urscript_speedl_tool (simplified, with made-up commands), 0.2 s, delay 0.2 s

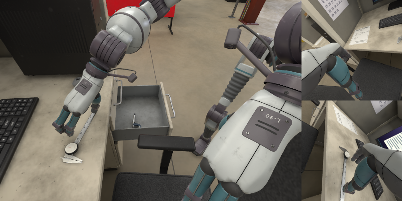R -216 428 320, -30 95 6, -47 -9 -88, 93, tips 21 1 153, 30 114 154, 6 115 155. L 114 279 93, 0 100 0, 63 0 77, 119, tips 21 13 152, 30 -130 154, 6 -130 154. Camera 782, 3 71 70, 100 -4 0

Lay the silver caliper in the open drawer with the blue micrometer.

right: speedl(in_tool([0.060, 0.090, 0.001, 0.29, 0.23, 1.32]), a=5)
right: rq_move(115)
right: set_thumb([0.000, 0.018, 0.000])
right: set_index([0.000, -0.011, 0.000])
right: set_middle([0.000, -0.020, 0.000])
left: speedl(in_tool([0.000, 0.000, 0.000, 0.00, 0.00, 0.00]), a=5)
left: rq_move(0)
left: set_thumb([0.000, 0.000, 0.000])
left: set_index([0.000, 0.000, 0.000])
left: set_middle([0.000, 0.000, 0.000])
